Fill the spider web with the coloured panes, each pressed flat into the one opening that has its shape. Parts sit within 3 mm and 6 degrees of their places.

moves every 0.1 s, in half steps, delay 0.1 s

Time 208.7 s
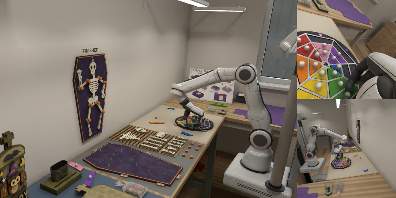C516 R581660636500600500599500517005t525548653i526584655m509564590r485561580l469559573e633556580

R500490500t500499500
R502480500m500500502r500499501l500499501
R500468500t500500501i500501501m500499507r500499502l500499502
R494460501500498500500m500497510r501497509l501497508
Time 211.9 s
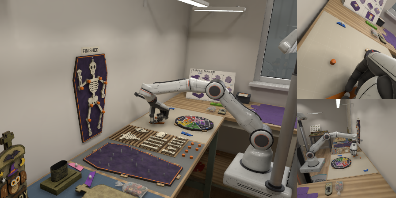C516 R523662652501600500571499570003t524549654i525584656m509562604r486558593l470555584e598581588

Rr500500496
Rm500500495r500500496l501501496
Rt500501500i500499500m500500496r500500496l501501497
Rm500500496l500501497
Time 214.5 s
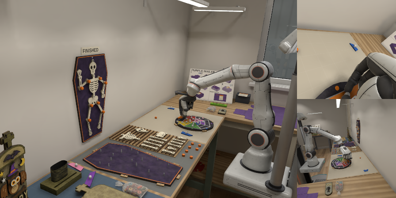C516 R568654670500600499487501599000t524552654i526580656m509564589r485561580l468559573e650551575

R502500500
hold
R502504500500504500500
R500512498502508500500
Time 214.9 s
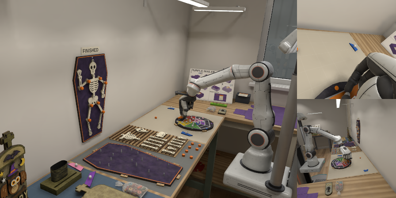C516 R569655670500600500488500599000t524552654i526580656m509564589r485561580l468559573e650551574

R500518498504506500500
R502520498
R502516498
R502512500
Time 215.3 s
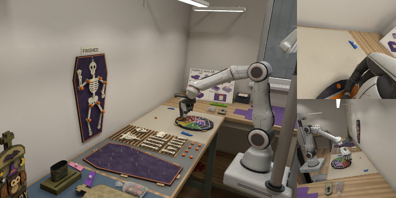C516 R569659670500600501491499600000t524552654i526580656m509564589r485561580l468559573e649552575

R502512500
R502514500
R502512500
hold
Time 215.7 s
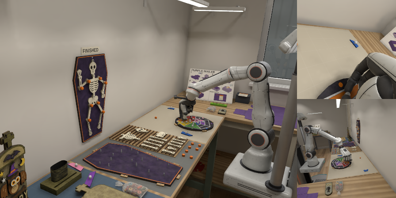C516 R569661670500600502491498600000t524552653i526580655m509564589r485561580l468559573e648552576

hold
R502504498t501503500i500497500
R502500498t500501500i500499500
Rt500499500i500501500
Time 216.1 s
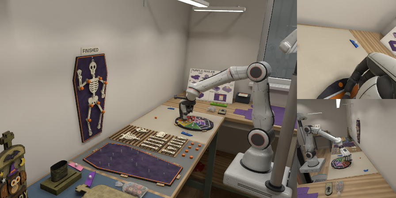C516 R569661670500600502491498600000t524552654i526580656m509564589r485561580l468559573e648552576

Rt500498499
Rt500498500i500502500
Rt500497500i499503500
Rt500496500i499504500
Rt500496500i499504500
R502498500t500496500
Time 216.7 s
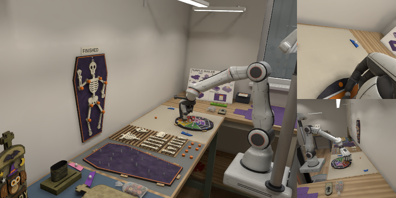C516 R569661670500600501491499600003t524549653i526584655m509564589r485561580l468559573e648552576

R502490500i499502501
R500480500
R500466502t501501501i500501501m500499507r501498505l499500503
R501456508500498500500m500497510l500497507
